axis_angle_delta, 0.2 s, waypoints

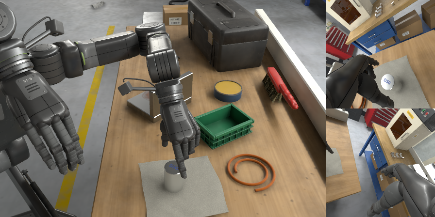R 436 30 1098, 0 0 -100, 100 0 0, 96, tips 15 -12 123, 21 106 124, 4 106 125, -13 107 122, -28 104 102. L 491 285 924, 0 0 -100, -91 42 0, 71, tips 15 12 123, 16 -106 124, 6 -44 75, -10 -40 68, -21 -39 63. Camera 886 -175 1503, -56 59 -58, 73 68 0

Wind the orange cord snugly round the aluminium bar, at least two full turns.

right position: 0.0 0.0 0.0; rotation: 0.61 -0.75 0.24 0.1
left position: 0.0 0.0 0.0; gripper: 7.2; thumb: 0.0 0.1 0.0; index: 0.0 0.0 0.1; middle: 0.0 0.0 0.0; ring: 0.0 0.0 -0.2; little: 0.0 -0.1 -0.2
